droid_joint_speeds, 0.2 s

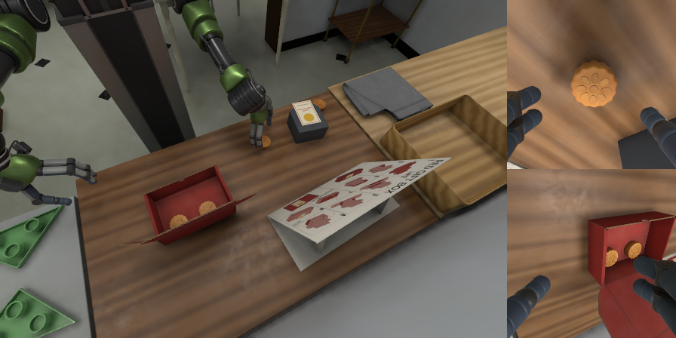R joints 15 -27 125 -9 -83 -104, 330 -231 212, 18 47 -86, -10 88 46, 77, tips 0 -48 145, 12 47 146, -12 46 147. L joints 4 -20 96 -37 -94 -47, 293 317 74, 13 11 -98, -64 77 0, 92, tips 0 55 145, 12 -54 147, -12 -54 146. Torso joints 817. Base. Camera 710 39 736, -40 24 -88, 46 89 3

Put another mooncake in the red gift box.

[0.00, 0.00, 0.00, 0.00, 0.00, 0.00, 0.39, 0.000, 0.000, 0.000, 0.000, 0.000, 0.000, 0.000, 0.000, 0.000, 0.02, 0.09, -0.36, 0.00, 0.22, 0.15, 0.35, 0.000, -0.012, 0.000, 0.000, 0.013, 0.000, 0.000, 0.013, 0.000, 0.000, 0.000, 0.000, 0.00]
